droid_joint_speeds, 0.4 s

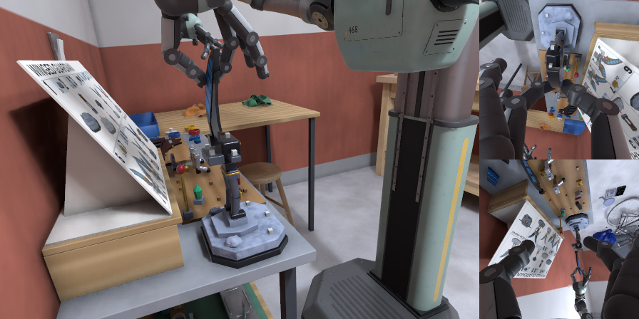R joints 140 72 -126 99 -72 41 -36, 519 -350 346, 17 56 -81, -95 31 1, 65, tips 0 -43 145, 23 101 131, 0 40 147, -23 101 131. L joints 126 27 -132 71 -71 57 -50, 606 212 320, -15 -32 -94, 99 -6 -13, 2, tips 0 10 143, 23 -74 147, 0 -9 146, -23 -74 147. Torso joints 748. Base. Camera 706 629 345, -29 -89 -34, -94 34 -8

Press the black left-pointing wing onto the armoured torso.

[0.00, 0.00, 0.00, 0.00, 0.00, 0.00, 0.00, 0.49, 0.000, 0.000, 0.000, 0.000, 0.000, 0.000, 0.000, 0.000, 0.000, 0.000, 0.000, 0.000, -0.01, 0.06, 0.05, 0.06, 0.04, -0.06, 0.02, 1.00, 0.000, 0.000, 0.000, 0.000, -0.008, -0.004, 0.000, 0.000, 0.000, 0.000, -0.008, -0.004, 0.000, 0.000, 0.000, 0.000]
